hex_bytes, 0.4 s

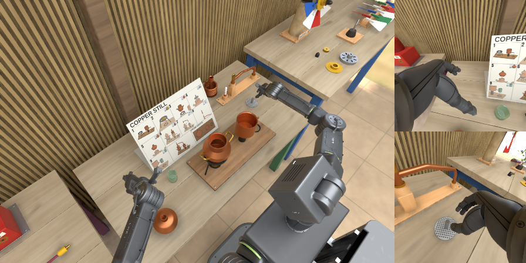R 335 1015 965, -38 90 19, 45 1 89, 28, tips 13 19 104, 20 60 106, 5 60 105, -8 34 56, -18 33 50. L -206 856 389, 15 85 50, 96 0 -29, 81, tips 12 10 103, 20 -88 105, 5 -89 105, -8 -34 56, -18 -33 50. Base. Camera 1099, 0 82 57, 100 0 0

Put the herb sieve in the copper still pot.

80C8009AB800800800A6A80080080080080080080080080080080080080080080080080080080080080001E800800800800800800800800800800800800800800800800800800
